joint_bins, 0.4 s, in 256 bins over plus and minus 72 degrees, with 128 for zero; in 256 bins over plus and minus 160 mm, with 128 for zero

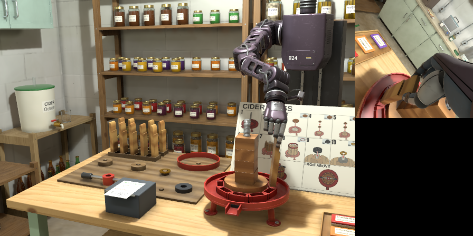R joints 73 -1 -88 49 49 -49 37, 648 95 212, 8 -5 -100, 91 42 5, 18, tips 11 18 104, 12 60 105, 5 38 53, -9 36 47, -18 35 43. Torso joints 809. Base. Camera 1692 448 526, -81 -54 -22, -55 83 -2

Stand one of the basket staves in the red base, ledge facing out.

127 122 136 107 147 132 103 8 129 125 131 127 131 130 128 128 128 128 128 128 128 128 128 128 128 128 128
